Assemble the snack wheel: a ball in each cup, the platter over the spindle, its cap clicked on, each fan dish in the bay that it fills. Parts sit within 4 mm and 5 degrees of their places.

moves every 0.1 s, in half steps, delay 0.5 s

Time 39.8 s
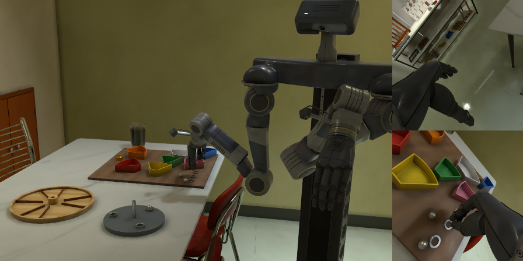C514 R497639662500600500487500599000t515542624i524551626m506558625r490540566l479539559e559635615 L576593482500600500552500585096t515512623i521394624m504394625r488393622l472396602e579595553

R508504500t500486500i501515501m500514499
Rt500484500i500515500m500516500
Ri499512499m500511499
R502500500i499505499
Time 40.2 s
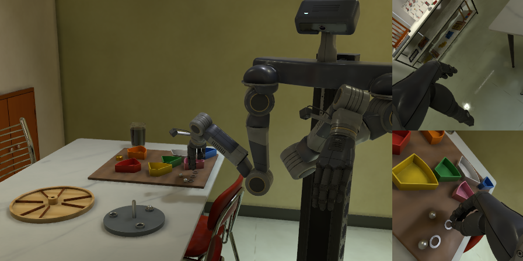C514 R497639662500600500487500599000t515542625i524551625m506552626r490540566l479539560e560635615 L576593482500600500552500585096t515512623i521394624m504394625r488393622l472396602e579595553

hold
hold
R502504502
R502512502
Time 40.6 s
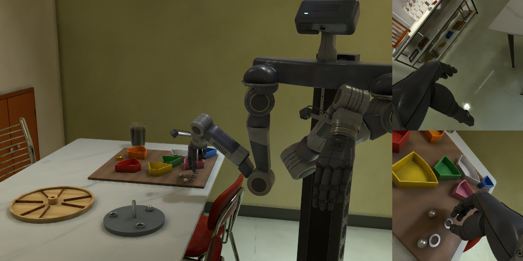C514 R498640662500600500487500599022t515528625i524565626m506566625r490540566l479539560e561635615 L576593482500600500552500585096t515512623i521394624m504394625r488393622l472396602e579595553

R502522502
R502526500
R502522500500498500500
R502516500
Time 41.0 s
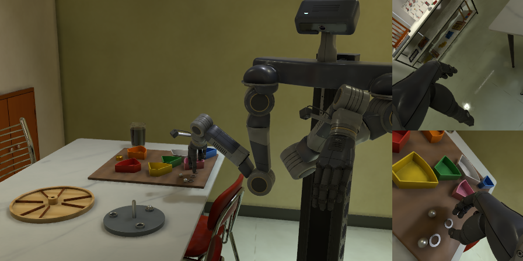C514 R498640662500600500487500599029t515525625i524569625m506569625r490540566l479539560e561635615 L576593482500600500552500585096t515512623i521394624m504394625r488393622l472396602e579595553

hold
hold
hold
Rt500507500i500495500m500496500
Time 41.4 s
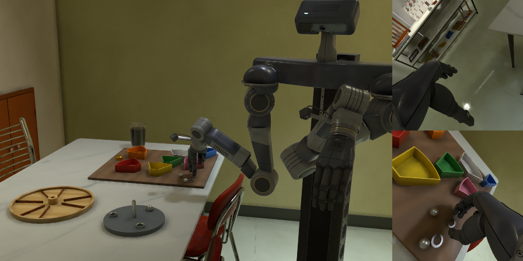C514 R498645662500600500487500599029t515524625i524569625m506569625r490540566l479539560e566635614 L576593482500600500552500585096t515512623i521394624m504394625r488393622l472396602e579595553

hold
Ri500495500m500496500
Rt500506499i500495500m500496500
Rt500505500i500495500m500496500
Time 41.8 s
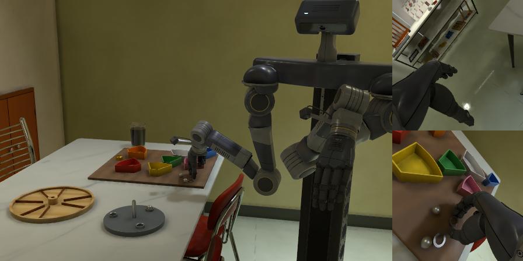C514 R498647662500600500486500599029t515524625i524569625m506569625r490540566l479539560e566635614 L576593482500600500552500585096t515512623i521394624m504394625r488393622l472396602e579595553

Rt500505500i500495500m500501500
Rt500504500i500494500m500501500
Rt500505500i500494500
Rt500506499i500493499
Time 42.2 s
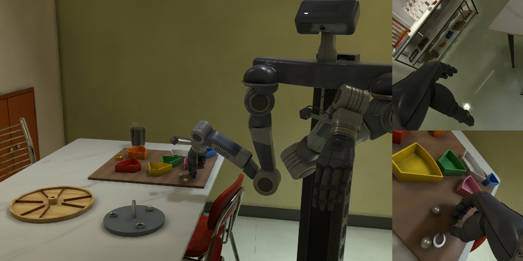C514 R498646662500600500486500599018t515531625i524564625m506565625r490540566l479539560e566635614 L576593482500600500552500585096t515512623i521394624m504394625r488393622l472396602e579595553

Rt500506500i499491499
Rt500504499i499494499m500499500
Rt501504498i498495498m500497499r500500499l500500499
Rt501509496i498494497m500495498r500500497l500500497
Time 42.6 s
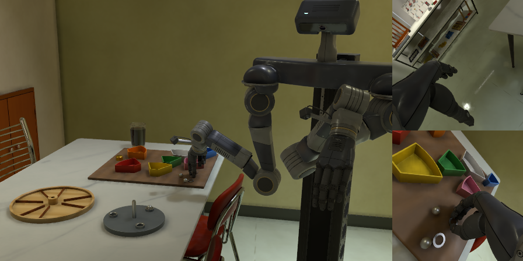C514 R498646662500600500487500599012t515535625i524560626m506565625r490540566l479539560e566635614 L576593482500600500552500585096t515512623i521394624m504394625r488393622l472396602e579595553

R502502500t502511496i498492497m500495498l501500497
R502498500i498492497r500500497
R502492500r500500497l501501497
R502480500
